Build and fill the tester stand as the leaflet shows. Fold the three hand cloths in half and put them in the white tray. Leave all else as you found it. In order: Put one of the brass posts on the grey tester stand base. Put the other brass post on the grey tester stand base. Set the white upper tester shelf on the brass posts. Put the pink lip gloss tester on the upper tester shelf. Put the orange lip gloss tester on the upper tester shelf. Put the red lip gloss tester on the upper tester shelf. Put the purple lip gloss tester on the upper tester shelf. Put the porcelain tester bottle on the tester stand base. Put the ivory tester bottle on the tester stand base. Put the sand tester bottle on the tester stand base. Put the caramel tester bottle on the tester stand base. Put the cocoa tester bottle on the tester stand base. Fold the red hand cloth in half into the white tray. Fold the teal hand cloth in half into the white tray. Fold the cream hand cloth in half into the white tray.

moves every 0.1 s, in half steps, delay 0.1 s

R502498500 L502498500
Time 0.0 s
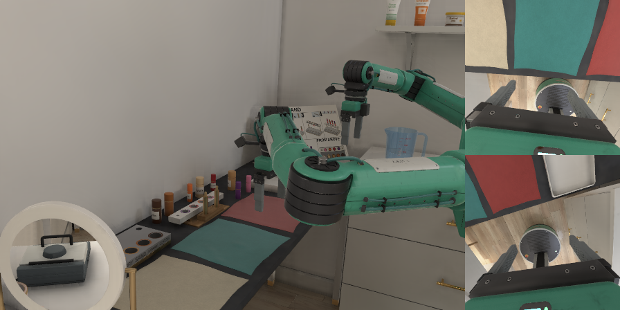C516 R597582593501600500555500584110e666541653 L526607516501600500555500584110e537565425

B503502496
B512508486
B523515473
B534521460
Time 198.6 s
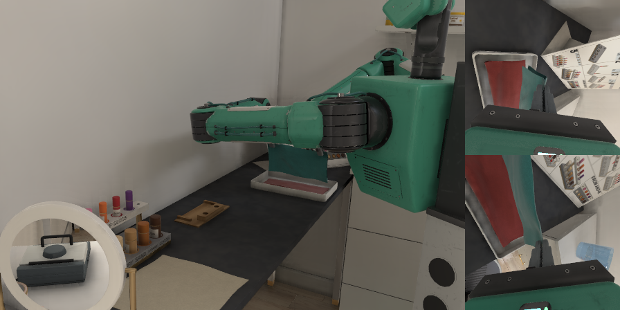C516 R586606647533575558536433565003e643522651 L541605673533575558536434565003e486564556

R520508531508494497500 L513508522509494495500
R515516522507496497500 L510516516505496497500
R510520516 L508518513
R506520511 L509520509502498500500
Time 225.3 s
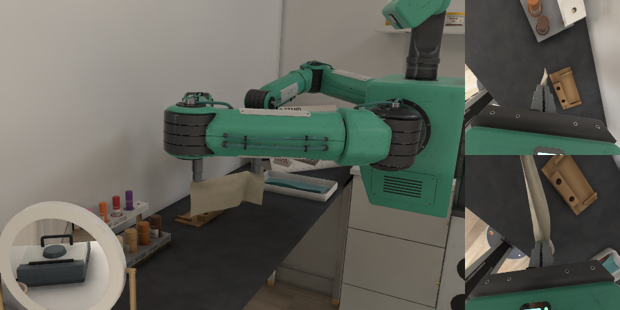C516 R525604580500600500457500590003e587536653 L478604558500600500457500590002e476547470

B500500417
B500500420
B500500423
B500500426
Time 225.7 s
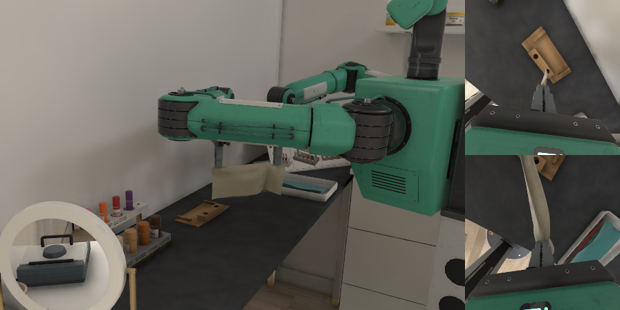C516 R547604605500600500483500599003e622536658 L496604597500600500483500599002e471547507

B500500431
B500500435
B500500440
B500500447
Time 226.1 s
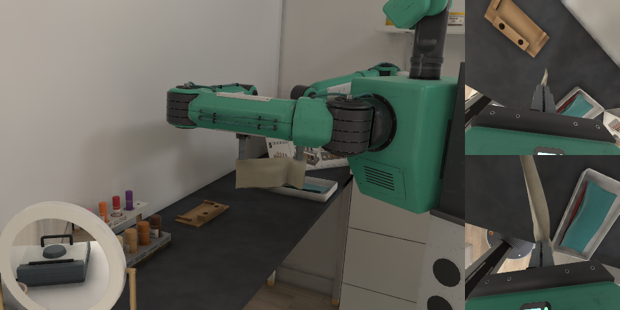C516 R565604617500600500501500600003e651536656 L513604618500600500501500600002e473547538

B500500454
B500500460
B500500468
B500500476
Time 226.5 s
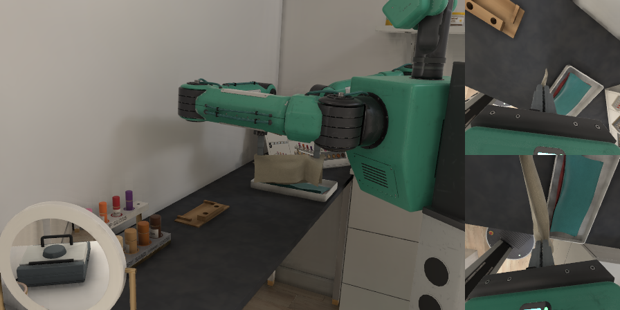C516 R580604624500600500514500599003e669536652 L528604632500600500514500599002e477547556

B500500483
B500500491
hold
hold
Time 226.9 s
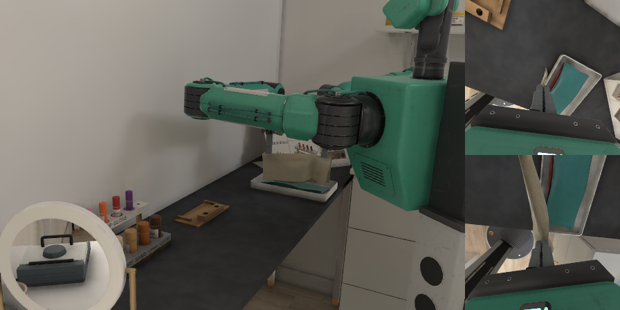C516 R584604626500600500519500598003e673536650 L534604636500600500519500598002e479547561

hold
hold
L502498498
hold
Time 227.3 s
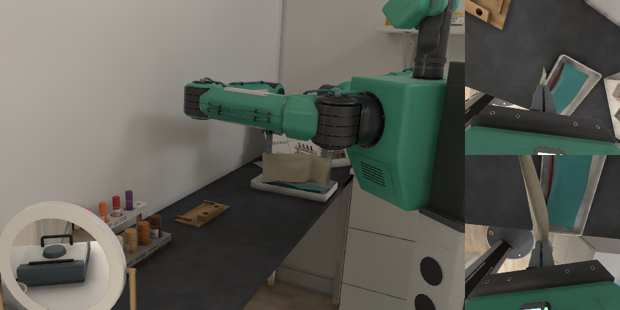C516 R584604626500600500518500598003e673536650 L534604636500600500518500598002e479547561

hold
hold
hold
hold
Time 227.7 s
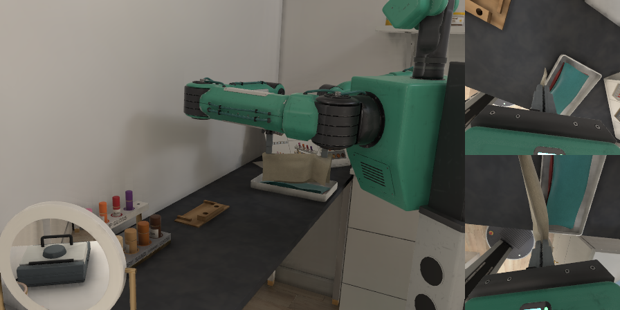C516 R584604626500600500518500598003e673536650 L534604636500600500518500598002e479547561

hold
hold
hold
hold
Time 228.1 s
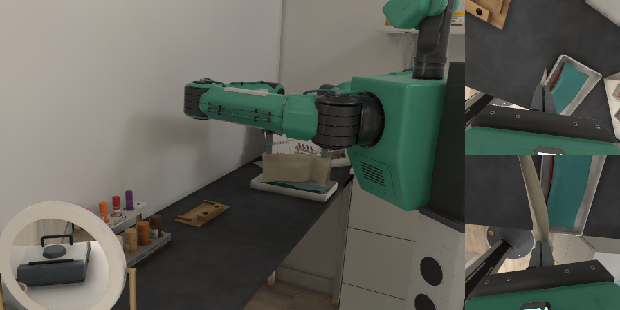C516 R584604626500600500518500598003e673536650 L534604636500600500518500598002e479547561

hold
hold
hold
R502498502502502498500 L501498504504502499500
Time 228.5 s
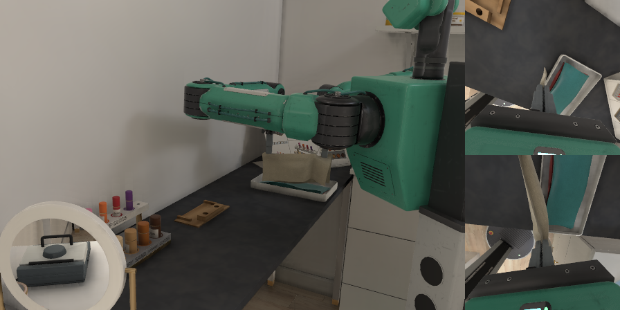C516 R584604626500600500518500598003e673536650 L534604636500600500518500598002e479547561

R503498507506502499500 L503498510506502499500
R503498508510504497500 L506496517510504499500
R504496513515506496500 L509496524514504498500
R506496517517508492500 L508496529517506496500
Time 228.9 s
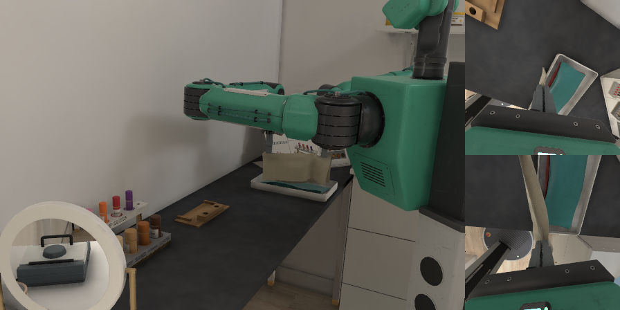C516 R584605628502600505521494598003e671534650 L534604639501600506521494598002e479548561

R507496521520508491500 L509496534521508495500
R506496525522510491500 L510496540523508493500
R506496529525510492500 L512496542525508492500
R506496529526510490500 L514496544527510492500
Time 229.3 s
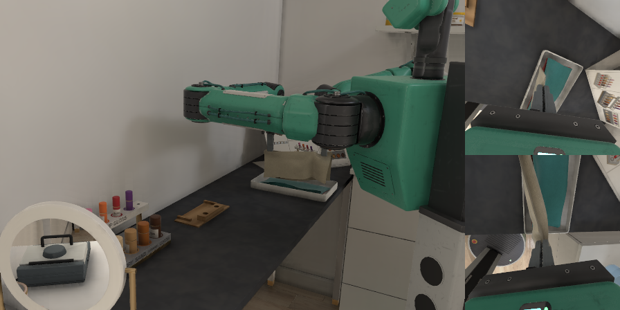C516 R585604633508598520526478594003e667529649 L536604647506598521525478594002e478551560

R508498527526512488500 L513496546527510492500
R506498527526512488500 L513498546525510492500
R506498531526512488500 L513500546527510492500e500520498
R506500529524510487500 L514500544528508490500e500522498
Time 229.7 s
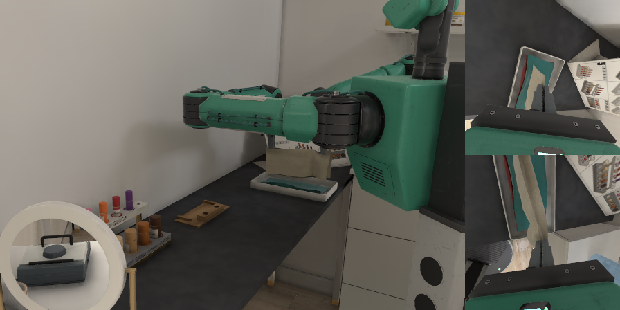C516 R586604640519591537531458585003e659525647 L538603658514591538530459586002e478555560

R506502527524510487500 L514498542526508490500e502524500
R506502527524510487500 L514500542524510489500e504526503
R506498527522510487500 L514500542524508489500e506530503
R506502525520510487500 L515502539522508489500e506530503
